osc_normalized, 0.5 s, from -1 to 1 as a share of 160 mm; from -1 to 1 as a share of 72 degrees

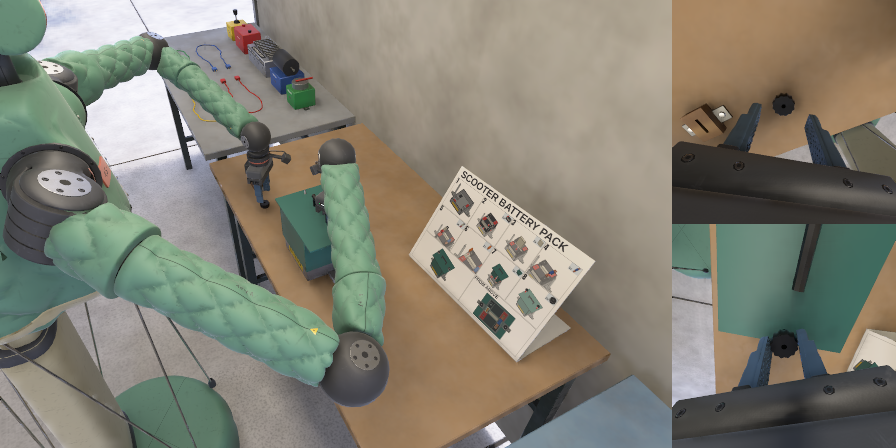R 636 -148 192, 0 0 -100, 90 43 0, 31. L 562 240 59, 0 0 -100, -63 -77 0, 54. Base. Camera 223 -990 1018, 33 68 -66, 90 -44 -1

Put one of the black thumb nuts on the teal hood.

[-0.006, -0.010, -0.058, 0.000, 0.000, 0.000, 1.00, -0.002, 0.000, -0.003, 0.000, 0.000, 0.000, 0.02, 0.000, 0.000, 0.000]
